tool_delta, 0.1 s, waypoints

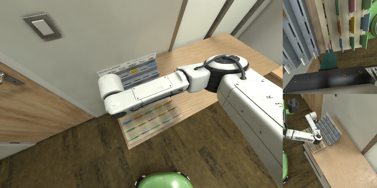R -100 492 166, 0 100 0, 44 0 -90, 1. Base. Head -4 62. Camera 596, 0 88 47, 100 0 0

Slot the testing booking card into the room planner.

R532475441500500500499 B499500500 E495499
